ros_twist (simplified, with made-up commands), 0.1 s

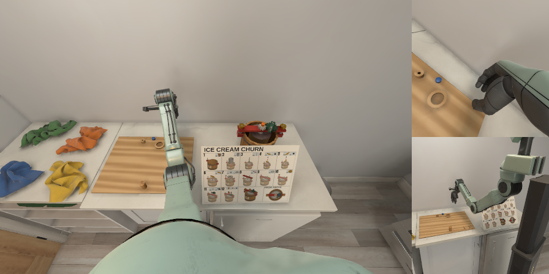R 789 -133 157, -10 4 -99, 94 -33 -10, 32, tips 20 31 148, 31 82 150, 8 82 149, -13 49 79. Base. Head -25 49. Camera 101 -34 791, 60 -28 -75, -43 -90 0

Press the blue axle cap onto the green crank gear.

twist: {linear: {x: 0.097, y: 0.196, z: -0.105}, angular: {x: -0.05, y: -0.15, z: 0.12}}
gripper: {position: 0.032}
thumb: {thumb_x: 0.000, thumb_y: 0.000, thumb_z: 0.000}
index: {index_x: 0.000, index_y: 0.000, index_z: 0.000}
middle: {middle_x: 0.000, middle_y: 0.000, middle_z: 0.000}
ring: {ring_x: 0.000, ring_y: 0.000, ring_z: 0.000}
cmd_vel: {linear: {x: 0.000, y: 0.000}, angular: {z: 0.00}}
head: {pan: 0.00, tilt: 0.00}
